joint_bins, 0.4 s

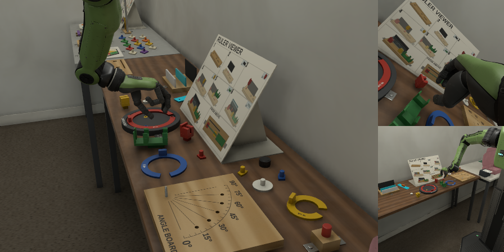R joints -60 76 108 -80 139, 188 -607 119, -4 -37 -93, 14 -92 36, 26, tips 15 26 124, 24 67 125, 6 68 126, -10 40 66. Torso joints 822. Base. Camera -851 -576 548, 90 -11 -42, -13 -99 -2

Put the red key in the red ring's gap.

118 122 76 177 126 71 128 128 128 128 128 128 128 128 128 128 128 128 128 128 128 128
